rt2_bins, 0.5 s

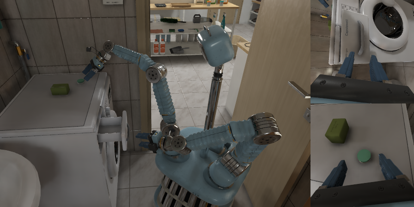R 249 -706 898, 66 -37 -66, -48 -88 0, 81. L 340 -176 755, 15 -94 -31, -5 31 -95, 40. Camera 883 365 1469, -64 -53 -55, -64 77 0

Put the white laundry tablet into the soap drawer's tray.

0 135 121 122 128 128 128 54 128 128 129 128 128 128 147
